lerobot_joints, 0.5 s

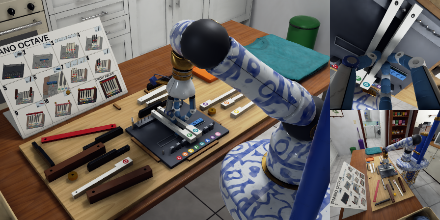R joints -67 48 -77 122 61 65 46, 430 79 64, -1 10 -99, 1 -99 -10, 11, tips 0 -16 147, 9 8 145, -10 8 145. Torso joints 477. Base. Camera -248 689 765, 62 -51 -59, -64 -76 -2
{"j1.pos": -66.9, "j2.pos": 48.4, "j3.pos": -77.3, "j4.pos": 122.0, "j5.pos": 61.2, "j6.pos": 65.0, "j7.pos": 46.2, "grip.pos": 8, "thumb_x.pos": 0.0, "thumb_y.pos": -16.2, "thumb_z.pos": 147.2, "index_x.pos": 9.3, "index_y.pos": 7.9, "index_z.pos": 145.2, "middle_x.pos": -10.0, "middle_y.pos": 8.0, "middle_z.pos": 144.8, "t1.pos": 477.3, "forward.pos": 0.0, "left.pos": 0.0, "turn_left.pos": 0.0}

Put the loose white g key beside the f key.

{"j1.pos": -66.9, "j2.pos": 48.3, "j3.pos": -77.3, "j4.pos": 121.9, "j5.pos": 61.2, "j6.pos": 65.1, "j7.pos": 46.2, "grip.pos": 17, "thumb_x.pos": 0.0, "thumb_y.pos": -20.9, "thumb_z.pos": 146.9, "index_x.pos": 18.1, "index_y.pos": 10.3, "index_z.pos": 147.0, "middle_x.pos": -18.5, "middle_y.pos": 10.2, "middle_z.pos": 146.9, "t1.pos": 477.3, "forward.pos": 0.0, "left.pos": -0.2, "turn_left.pos": 0.0}
